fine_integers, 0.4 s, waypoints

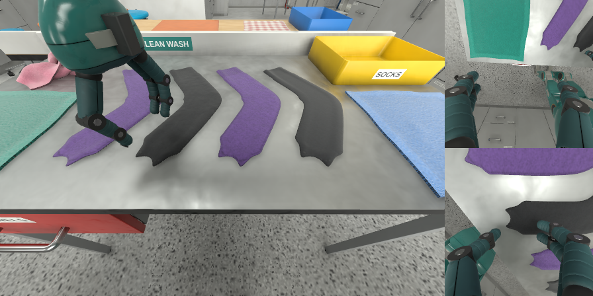R 376 126 874, 0 -1 -100, 92 -40 0, 60, tips 0 -39 145, 12 38 146, -12 38 146. L 293 414 1069, 0 0 -100, 0 -100 0, 126, tips 0 75 145, 12 -74 147, -12 -74 147. Base. Head 0 50. Camera 185 0 1034, 64 0 -77, 0 -100 0
37622,12628,87355,26237,17183,-124,6010,0,-3923,14530,1151,3797,14629,-1152,3796,14629,29318,41368,106878,-31408,-9,11,12610,0,7514,14544,1152,-7407,14654,-1151,-7407,14654,0,0,0,3,8715

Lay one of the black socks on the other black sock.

37420,13218,81734,26756,16360,-124,6071,0,-3954,14533,1151,3833,14632,-1152,3833,14632,29293,41368,106882,-31411,-10,10,12610,0,7514,14544,1151,-7407,14654,-1151,-7407,14654,-12,-21,-1,17,8708
